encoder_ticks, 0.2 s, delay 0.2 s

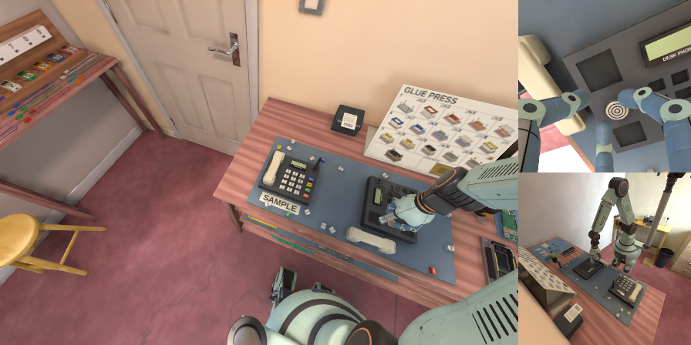R joints 16 21 126 6 26 32, 352 -107 886, 0 1 -100, 59 -80 -1, 33, tips 0 -24 146, 21 12 146, -21 12 146. Torso joints 276. Base. Camera 33 235 1508, 44 19 -88, 38 -92 0
2234,2285,3484,2121,2344,2407,33,0,-24,146,21,12,146,-21,12,146,276,0,0,2048

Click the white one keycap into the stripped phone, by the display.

2126,2253,3547,2090,2305,2015,34,0,-25,147,21,12,146,-21,12,147,276,0,0,2048
